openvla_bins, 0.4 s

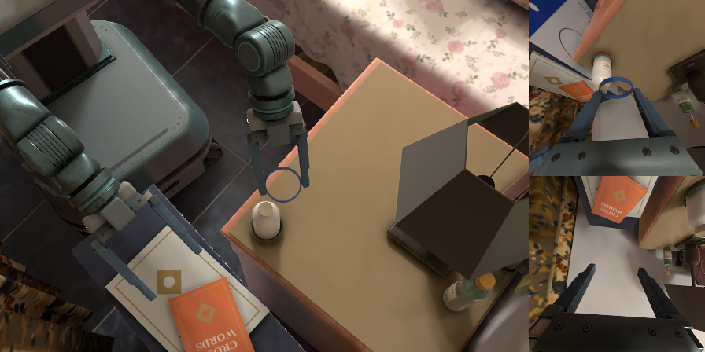R -135 135 822, 63 73 26, 69 -68 25, 80. L 32 12 942, 13 81 57, 98 -18 3, 61. Camera 1019, -3 -37 -93

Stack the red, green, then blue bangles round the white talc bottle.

128 128 128 128 128 128 255 108 152 119 127 132 140 173
